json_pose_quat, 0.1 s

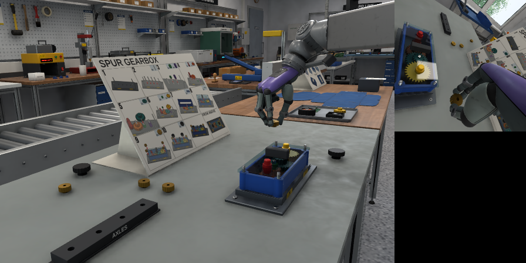R 724 -138 953, 1 0 -100, 33 94 0, 16, tips 15 30 122, 24 62 123, 6 62 123, -8 28 65, -17 31 57. Base. Camera 206 507 1137, 77 -59 -25, -62 -79 -2
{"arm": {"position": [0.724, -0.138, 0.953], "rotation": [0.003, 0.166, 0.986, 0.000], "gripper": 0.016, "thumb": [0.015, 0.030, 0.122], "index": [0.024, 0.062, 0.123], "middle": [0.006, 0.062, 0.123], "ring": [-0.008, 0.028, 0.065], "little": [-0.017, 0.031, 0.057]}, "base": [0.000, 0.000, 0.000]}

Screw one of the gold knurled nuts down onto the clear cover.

{"arm": {"position": [0.700, -0.117, 0.952], "rotation": [-0.002, 0.093, 0.996, -0.001], "gripper": 0.002, "thumb": [0.017, 0.046, 0.117], "index": [0.022, 0.053, 0.121], "middle": [0.006, 0.055, 0.120], "ring": [-0.008, 0.028, 0.064], "little": [-0.017, 0.031, 0.058]}}
